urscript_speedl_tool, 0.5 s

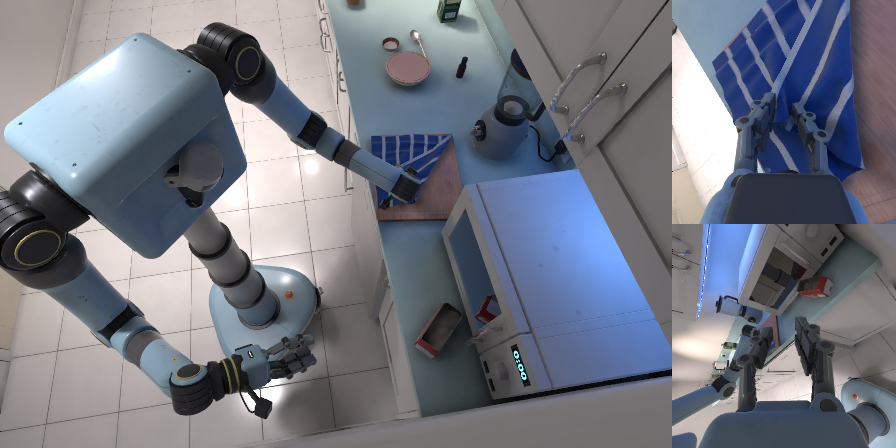R -69 835 141, 86 36 36, -8 79 -60, 30. L 196 1111 746, 7 73 68, 78 39 -50, 23. Camera 1147, -1 89 45, 100 2 0

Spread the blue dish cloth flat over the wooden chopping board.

speedl(in_tool([0.000, 0.000, 0.000, 0.00, 0.00, 0.00]), a=5) # right
rq_move(181) # right
speedl(in_tool([0.009, 0.009, -0.007, 0.42, -0.13, 0.39]), a=5) # left
rq_move(200) # left
